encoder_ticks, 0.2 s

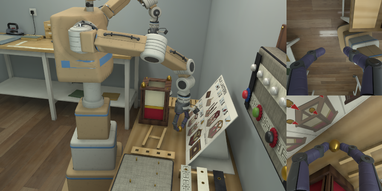R joints 92 20 -127 68 -56 14 -78, 466 -274 46, 0 0 -100, -77 -64 0, 18, tips 0 -17 145, 0 17 146. L joints 134 30 -123 114 -68 30 -113, 360 248 284, 0 1 -100, -19 -98 -1, 37, tips 0 27 146, 0 -26 146. Torso joints 599. Base. Camera 227 -1212 668, 5 90 -43, 100 -4 3
3091,2277,605,2821,1411,2205,1164,18,0,-17,145,0,17,146,3574,2389,647,3340,1279,2395,767,37,0,27,146,0,-26,146,599,0,0,2048

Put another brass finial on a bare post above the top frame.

3190,2302,617,2901,1353,2239,961,3,0,-2,139,0,-6,136,3575,2390,647,3341,1279,2395,767,37,0,27,146,0,-26,146,599,0,0,2048
